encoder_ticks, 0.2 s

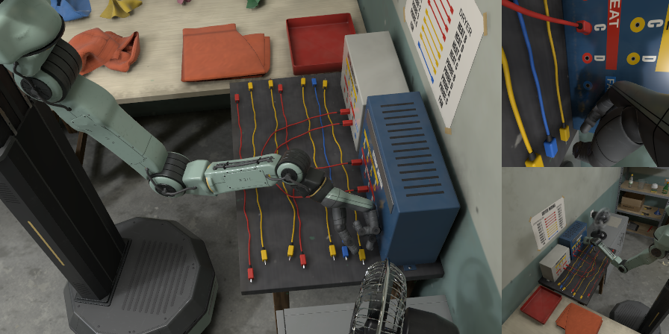R joints 2 25 88 -20 -58 -42, 795 -120 47, 31 -70 -64, 91 41 0, 8, tips 19 37 149, 21 75 150, 8 53 90, -14 49 80. Torso joints 592. Base. Camera 713 -761 1222, -16 58 -80, 98 17 -7
2072,2337,3054,1820,1391,1568,8,19,37,149,21,75,150,8,53,90,-14,49,80,592,0,0,2048

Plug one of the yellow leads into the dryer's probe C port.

2083,2342,3035,1829,1408,1562,7,19,37,149,20,76,150,8,52,90,-14,48,80,592,0,0,2048
